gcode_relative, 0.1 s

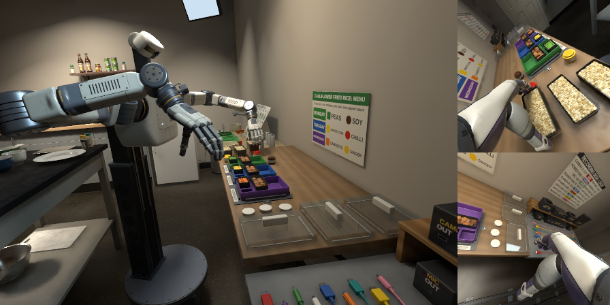R 440 -420 231, 0 0 -100, 98 -18 0, 96, tips 15 -12 123, 21 106 124, 4 106 125, -13 107 122, -28 104 102. L 467 367 68, 0 -2 -100, -33 95 -2, 96, tips 17 16 121, 22 -109 121, 4 -108 122, -13 -116 117, -28 -112 96. Base. Camera 667 -1004 400, -24 93 -27, 97 23 -7

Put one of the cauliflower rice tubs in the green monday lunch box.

T2 G91 G1 X5.1 Y-19.2 Z7.6 A0.0 B0.0 C0.0 S94.6
